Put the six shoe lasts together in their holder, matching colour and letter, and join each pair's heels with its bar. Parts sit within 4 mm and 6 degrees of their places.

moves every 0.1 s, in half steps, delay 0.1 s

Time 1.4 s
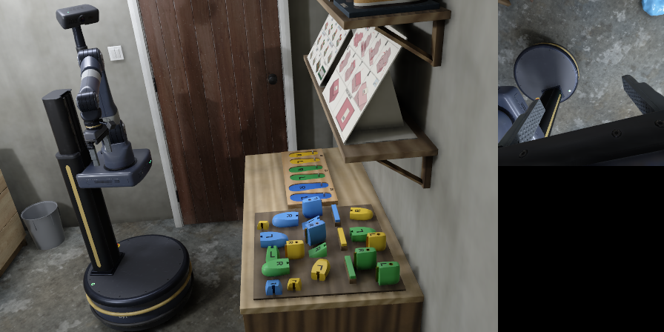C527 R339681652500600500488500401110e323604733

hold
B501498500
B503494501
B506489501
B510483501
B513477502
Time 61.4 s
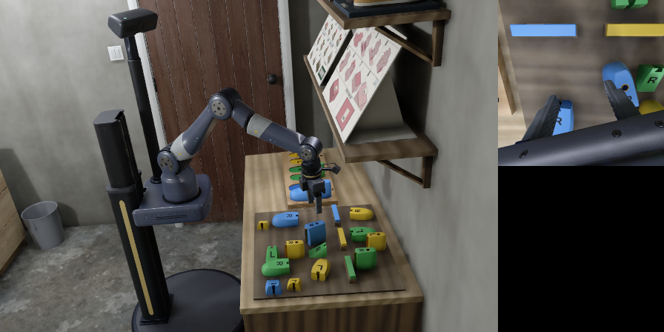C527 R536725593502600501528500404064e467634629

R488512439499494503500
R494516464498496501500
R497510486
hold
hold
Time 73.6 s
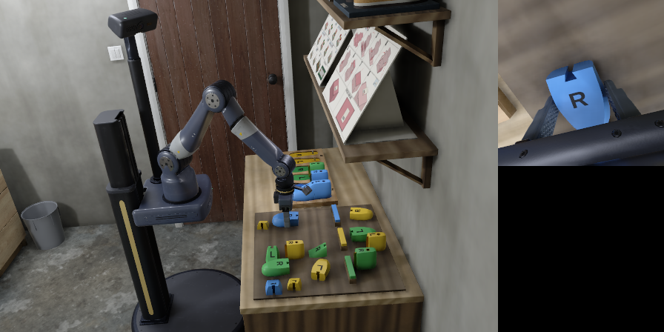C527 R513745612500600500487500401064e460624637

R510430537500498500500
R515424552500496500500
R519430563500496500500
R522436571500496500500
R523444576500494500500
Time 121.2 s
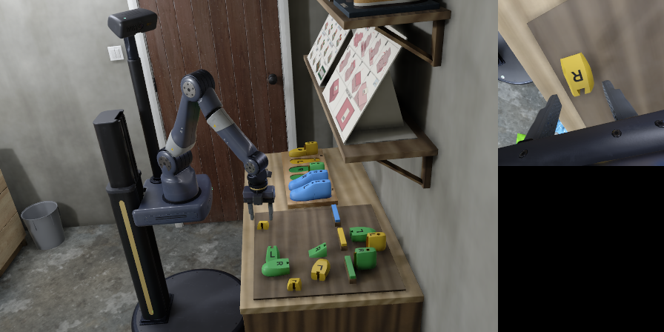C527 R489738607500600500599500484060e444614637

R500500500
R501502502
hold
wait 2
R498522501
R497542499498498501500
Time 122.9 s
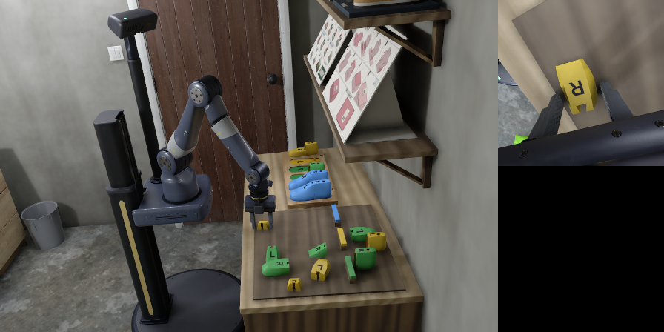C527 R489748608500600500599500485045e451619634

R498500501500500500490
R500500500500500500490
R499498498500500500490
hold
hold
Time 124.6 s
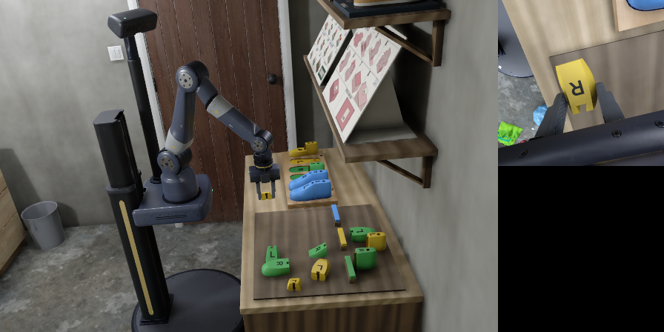C527 R496725627500600499600501508041e439609649

R537494597502466499500
R537500597502466499500
R537500597502466499500
R537500597500466500500
R537500597500466500500
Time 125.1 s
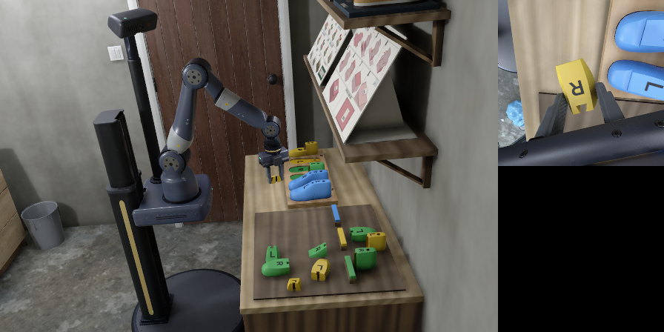C527 R506724654500600499592501539041e442609659

R537500599502466499500
R537500599502466499500
R534500596502466499500
R535500598502466499500
R536500595502466499500
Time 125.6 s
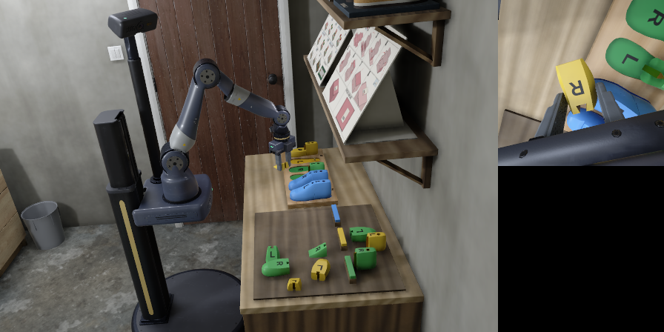C527 R516724681500600499574501567041e450613669

R537500597500466500500
R537500597500466500500
R537500597502466499500
R537498597502466499500
R534498596502466499500
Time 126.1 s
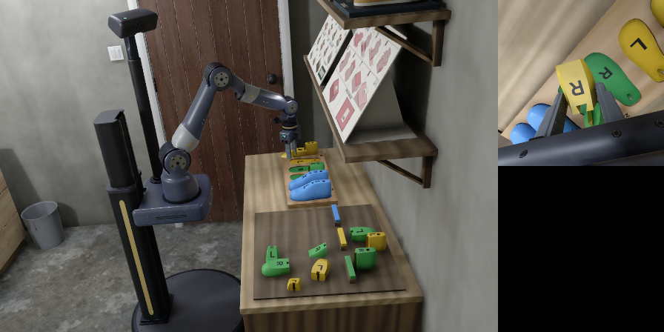C527 R528724710500600499546501589041e460623684

R535500598502466499500
R536500595502466499500
R536498595502466499500
R536498595502466499500
R533500592499468498500
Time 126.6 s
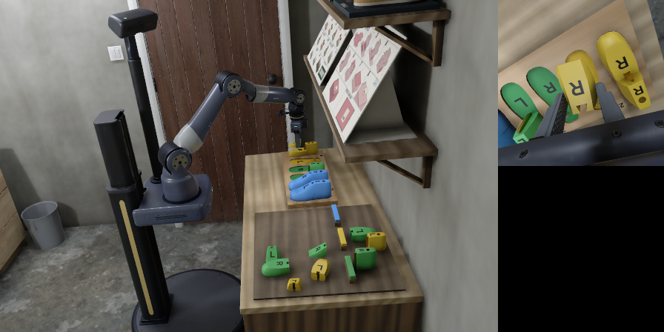C527 R537724735500600500519500598041e467633696

R529500579499474498500
R520502554502482499500
R512504530502488499500
R504502511502494499500
R499498503
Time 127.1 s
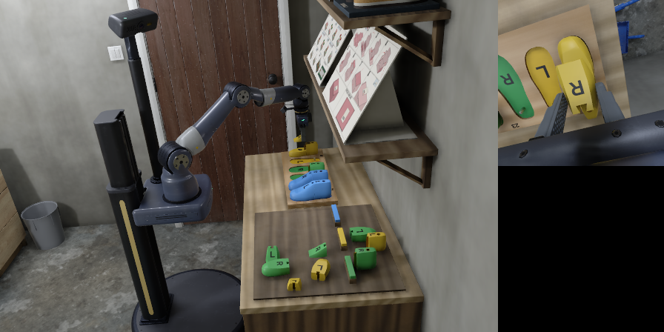C527 R543725751500600499499501600041e473648706

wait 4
R499496496
hold
hold
R497498497
hold
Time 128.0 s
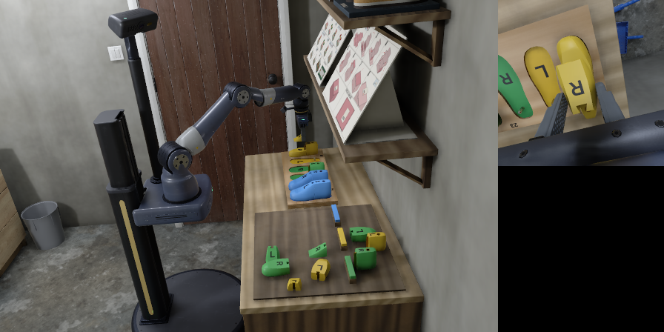C527 R543725751500600500499500600041e473649706

R499500498
R497512497
R497524497
R497530497
R497528497
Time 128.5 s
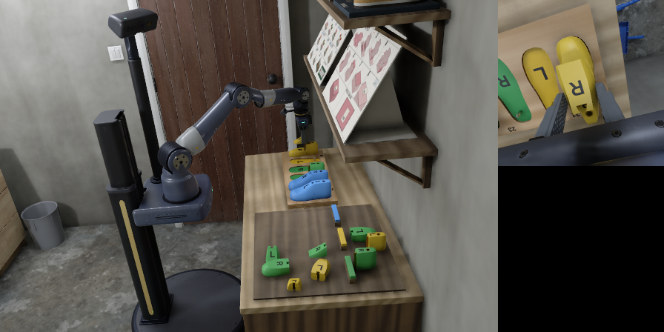C527 R543728750500600500499500600041e473649706

R499524498
R499520498
R499522498
R497524499
R497520499
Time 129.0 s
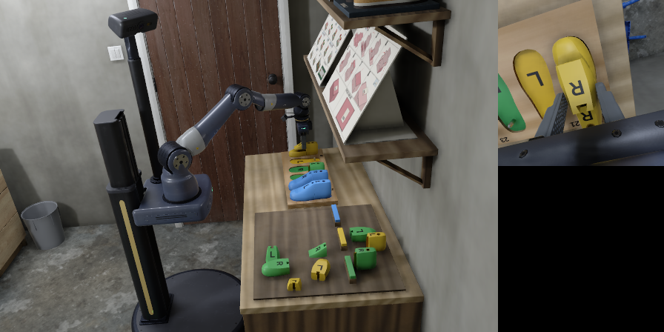C527 R543737750500600500499500600041e475652707

R497512499
R499504498
R499502498
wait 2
R499502498500500500512
hold
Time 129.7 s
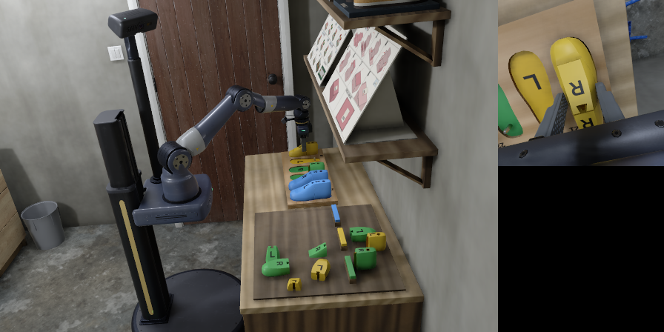C527 R543738750500600500499500600041e475653707

hold
hold
R497488499
R497474499
R497456499
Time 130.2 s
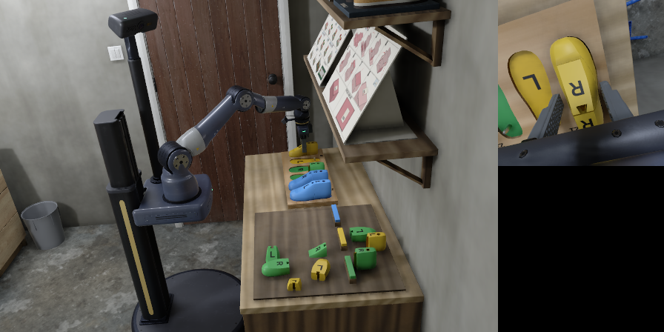C527 R543737750500600500499500600053e475652707

R499440496
R501442489500504500500
R501458477500512500500
R503478459501520502508
R506490441501528504500
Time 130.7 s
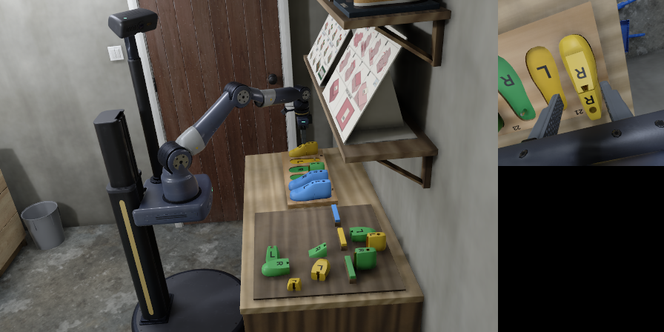C527 R544726748500600500503500600053e473648705

R506498430500534506500
R505498427500536506500
R505498427501538504500
R507498426501538504500
R507498426501538504500
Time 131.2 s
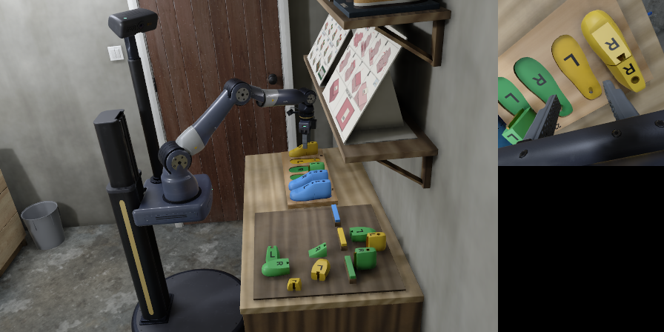C527 R546725728496600502538500593061e475641693

R508498428501536504500
R508496428503536503500
R508498428504536505500
R508498428503536503500
R506498429503536503500
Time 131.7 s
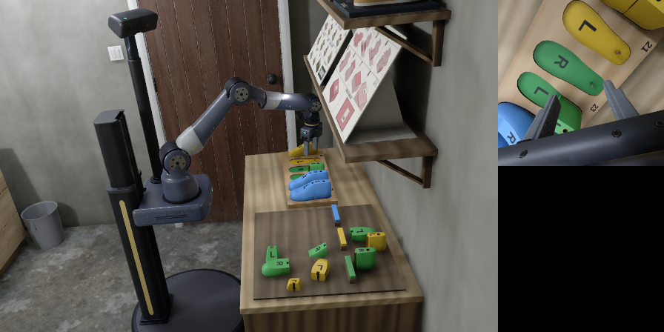C527 R548725711493600506565500576061e476638684

R507496426503538503500
R508498428503538503500
R508498430503536503500
R508498428505536503500
R508498428504536501500
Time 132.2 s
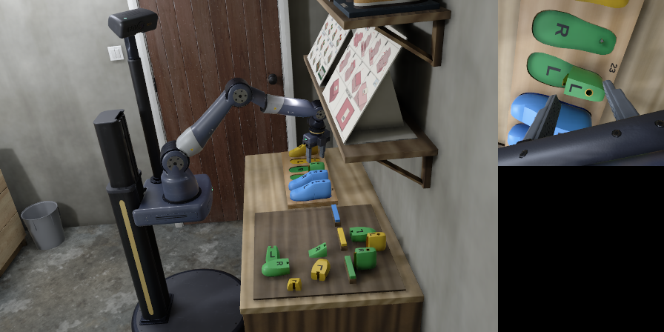C527 R550725691493599511587500549061e477636674

R508498428504536501500
R509498427504536501500
R509498427504536501500
R510498429504536501500
R510498429504538501500
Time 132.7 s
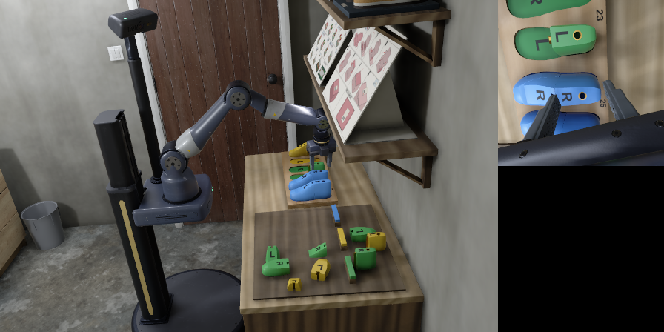C527 R553725672497598518599500517061e477635662

R509498427504538501500
R510498429504536499500
R509498427504536499500
R509498427504536499500
R511498427506538498500
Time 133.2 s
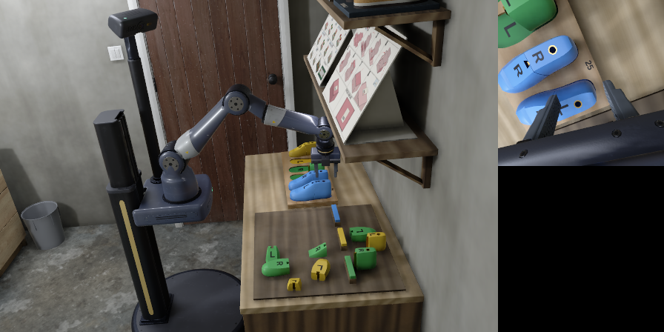C527 R556725652504597522598500482061e477636652

R512498429506538498500
R510500429504536499500
R509498427503536497500
R511498427503538497500
R511498427503538497500
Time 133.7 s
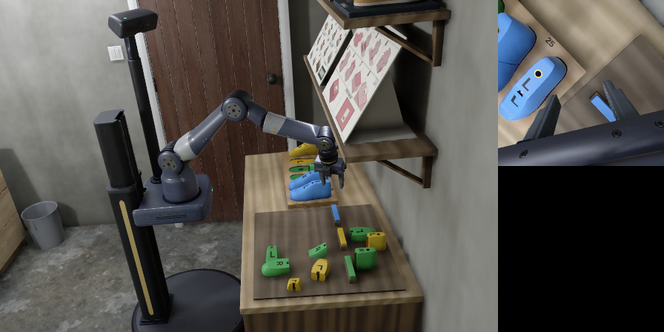C527 R560724630515596523584500446061e476639640

R511500427503536497500
R511498425503536497500
R509496427503536495500
R509498427503538495500
R509498427503536495500
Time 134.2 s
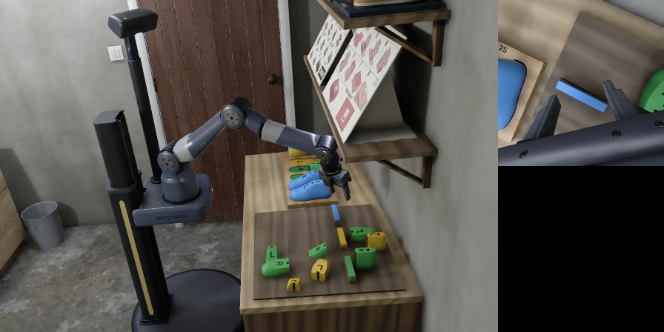C527 R563724612524595520563500422061e475642633

R511498427503536495500
R511498427501536496500
R511498425501538496500
R511498425501536496500
R509498425500536494500
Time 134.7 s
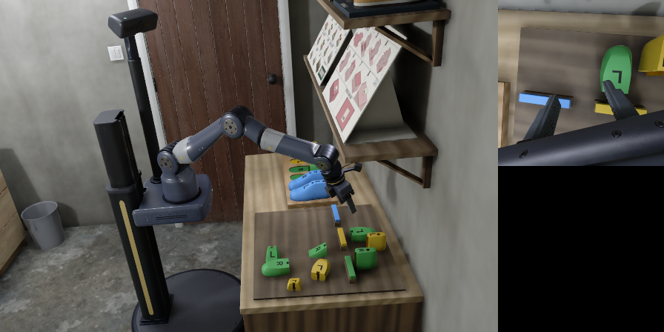C527 R566724592534593512532500405061e475648625

R510498429500536494500
R509496434500534494500
R506502447501526496500
R502506468499516498500
R500506487
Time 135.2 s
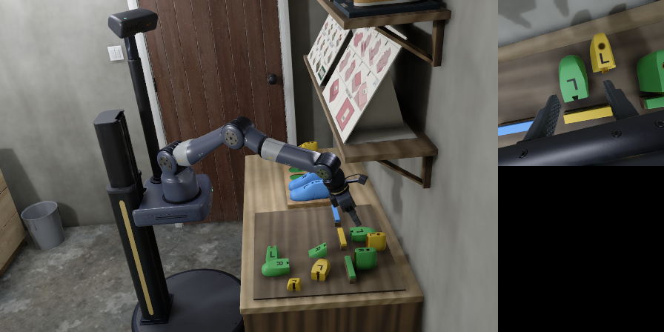C527 R569725572540592501501501400061e476656618

R499502496499502498500
hold
hold
hold
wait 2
R499498504
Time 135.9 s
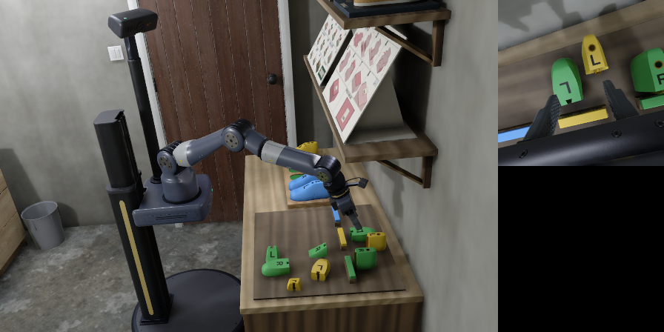C527 R569726571541591500499500400061e476656617

hold
hold
R496496501
hold
B500499500
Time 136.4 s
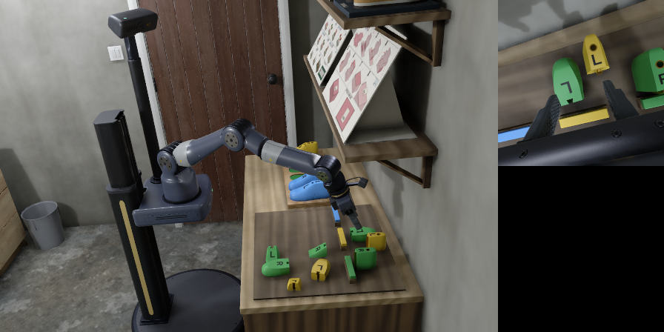C527 R569726572541591500499500400061e476656618

B500491500
B500476500
R499500496 B500460501
B500451501
B500449500
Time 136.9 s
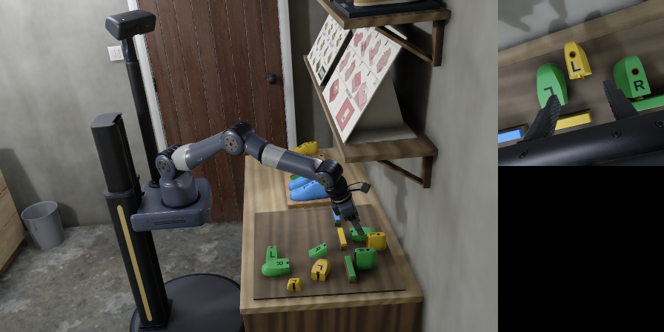C527 R569726560541591500499500400061e476656608

B500455500
B500468500
B500484500
hold
hold
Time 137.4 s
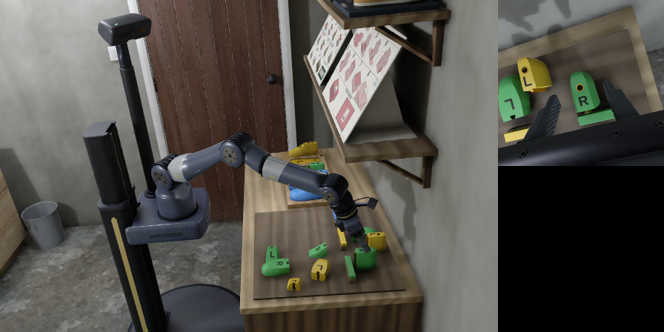C527 R569726542541591500499500400061e476656588

hold
hold
hold
hold
R497510499
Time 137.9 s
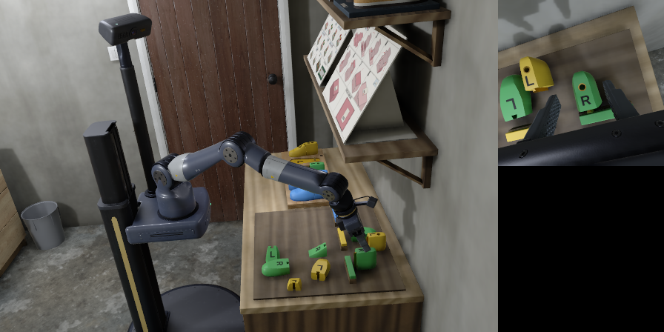C527 R569726543541591500499500400061e476656588

R496524499
R496538499
R496548501
R498556501
R498558501
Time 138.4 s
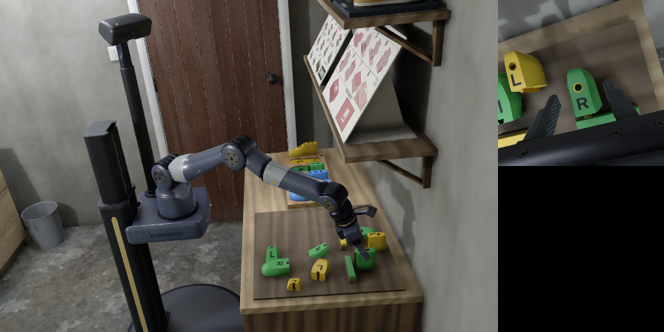C527 R569735542541591500499500400061e477659587

R498544501
R498526501500500500460
R496512501500500500460
R498506501500500500460
R498500501500500500460
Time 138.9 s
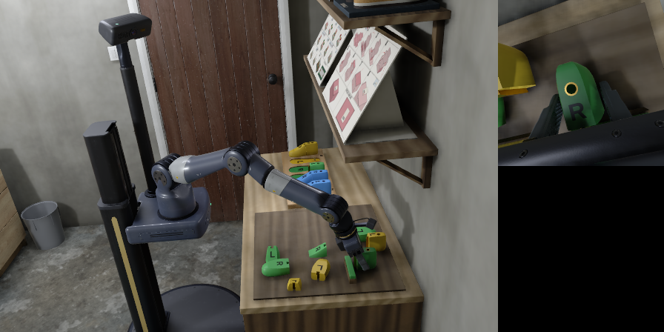C527 R569745542541591500499500400047e478664586

R498500501498500501490
R498500501500500500490
R498500501500500500490
hold
hold
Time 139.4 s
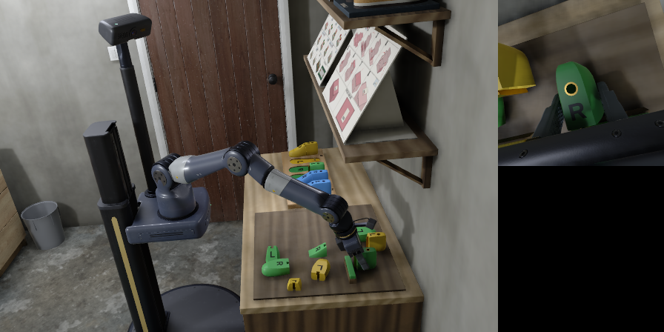C527 R569745542541591500499500400046e478664586

R498484501
R498464501
R501436502
R499418509
R495410529
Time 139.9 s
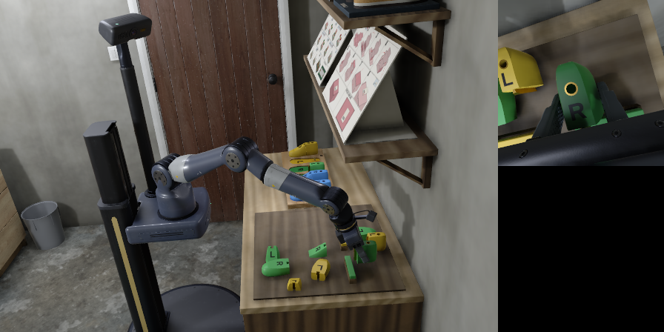C527 R569736542540591500499500400046e478660587

R492416553
R490432577
R489456592
R488476603
R487490606
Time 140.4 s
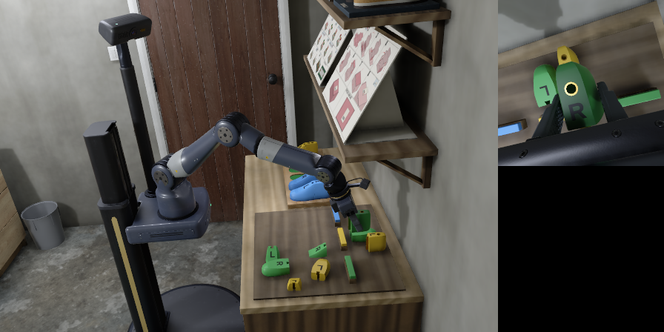C527 R567718564540591499499500400046e472639601

R487496606
R485498606
R485498606
R487496606
R487496606
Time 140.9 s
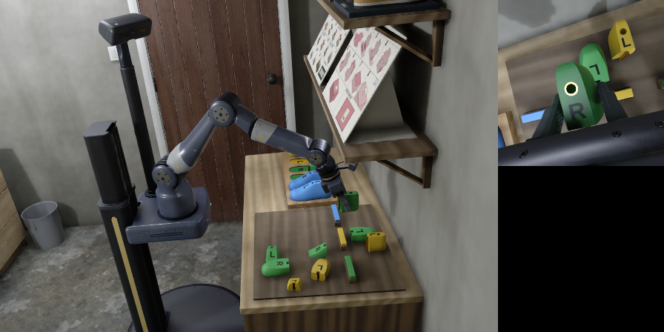C527 R564718590540591499499500400046e468630613

R486498604
R486498604
R487498606
R485496606
R486496604
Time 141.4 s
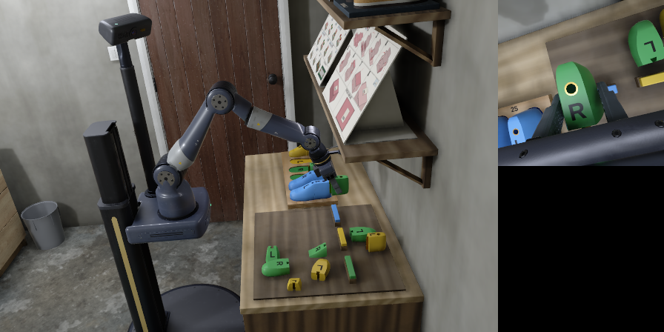C527 R561718622540591499499500400046e464623629

R487496606
R487498606
R486498604502498499500
R486498604
R486498604
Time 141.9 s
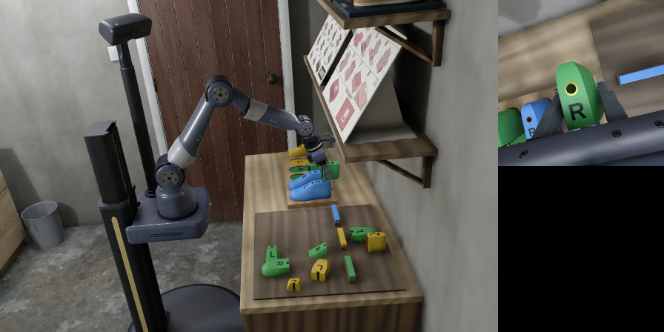C527 R558718651540591500499500400046e462622641

R486498604
R488498603
R486498604
R486498604
R486498604
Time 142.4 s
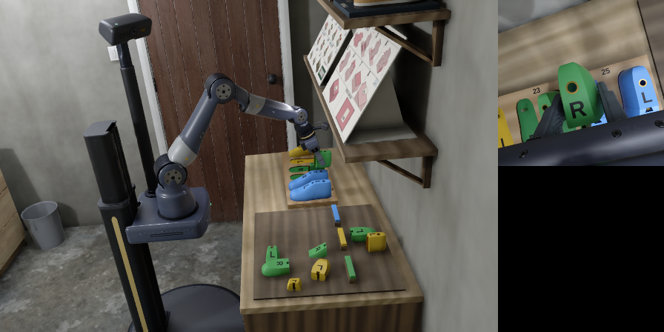C527 R555718677540591500499500400046e462623652

R489496605
R487500601
R487512599
R488526590
R491542566
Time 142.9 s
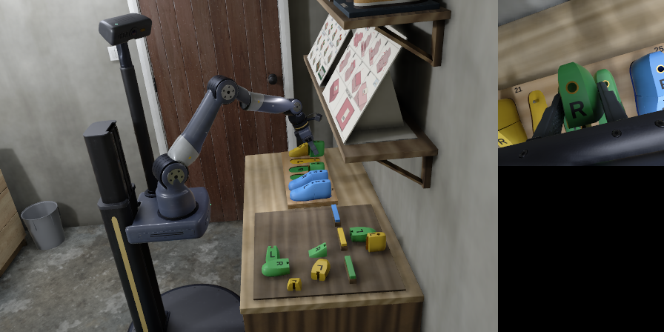C527 R552720705540592500499500400046e463629665

R493552542
R496544520
R497528505
R497510499
R497502497
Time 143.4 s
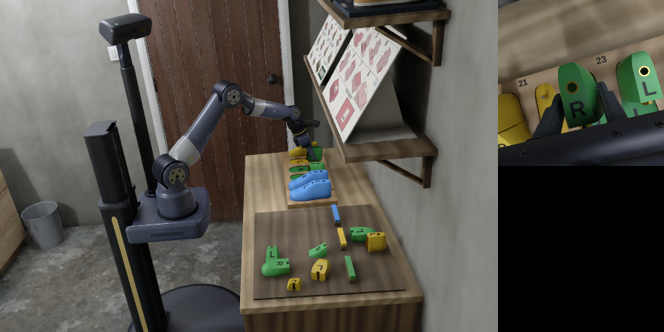C527 R552731713540591500499501400046e466636673

hold
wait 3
R499496496
R498496494
hold
hold
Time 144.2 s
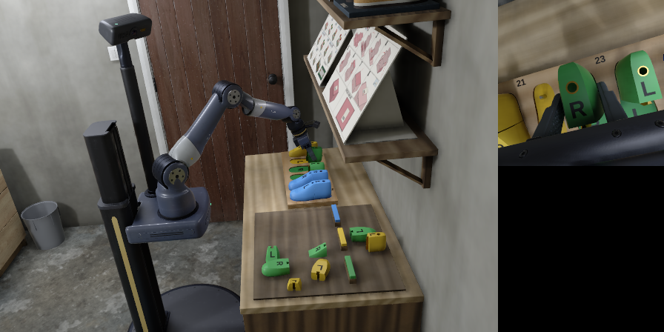C527 R551732713540591500499501400046e466636673

hold
R501496497500500494500
R503498497501500489500
R499504498
R497512499
R497522499499500498500
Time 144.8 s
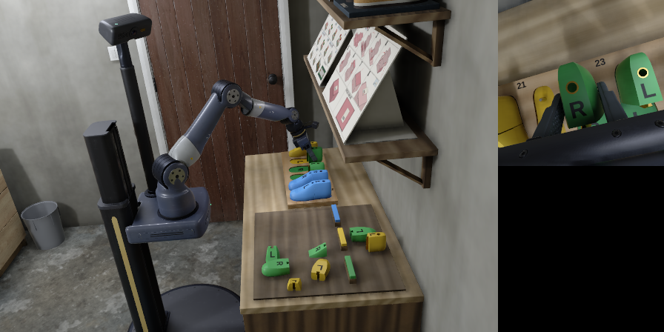C527 R552733713545590500499501400046e466636673

R497528499
R497528499
R497524499
R497518499
R497514499
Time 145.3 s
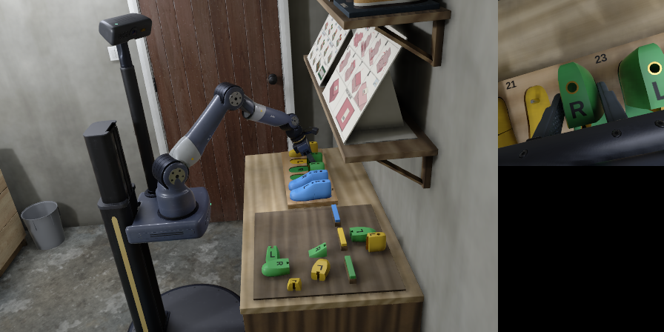C527 R552739713545589500499500400046e467639674

hold
hold
R499502498503500501512
hold
hold
